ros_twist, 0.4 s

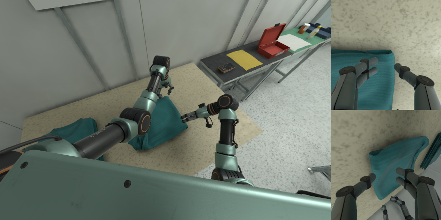R 456 -63 78, -3 67 -74, -53 62 58, 44, tips 0 -31 146, 12 30 147, -12 30 147. L 622 87 77, 1 -7 -100, 53 -84 6, 36, tips 0 27 145, 12 -25 146, -12 -26 146. Base. Head 9 57. Camera 123 10 673, 53 8 -84, 15 -99 0

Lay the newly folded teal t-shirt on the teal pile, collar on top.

right_twist: {linear: {x: -0.001, y: 0.001, z: -0.003}, angular: {x: 0.00, y: -0.08, z: 0.09}}
right_gripper: {position: 0.043}
right_thumb: {thumb_x: 0.000, thumb_y: 0.000, thumb_z: 0.000}
right_index: {index_x: 0.000, index_y: 0.000, index_z: 0.000}
right_middle: {middle_x: 0.000, middle_y: 0.000, middle_z: 0.000}
left_twist: {linear: {x: 0.015, y: -0.026, z: -0.008}, angular: {x: 0.05, y: 0.04, z: 0.14}}
left_gripper: {position: 0.036}
left_thumb: {thumb_x: 0.000, thumb_y: 0.000, thumb_z: 0.000}
left_index: {index_x: 0.000, index_y: 0.000, index_z: 0.000}
left_middle: {middle_x: 0.000, middle_y: 0.000, middle_z: 0.000}
cmd_vel: {linear: {x: 0.000, y: 0.000}, angular: {z: 0.000}}
head: {pan: 0.00, tilt: 0.00}
